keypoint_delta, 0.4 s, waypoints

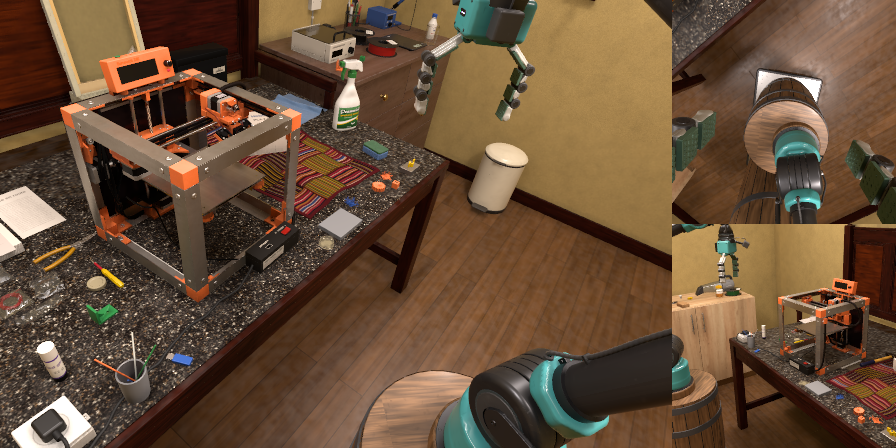R 218 250 590, 0 100 -1, 99 0 10, 116. Camera 778, 8 63 77, 99 -12 0

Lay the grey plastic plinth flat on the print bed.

R470627605497498524496500466
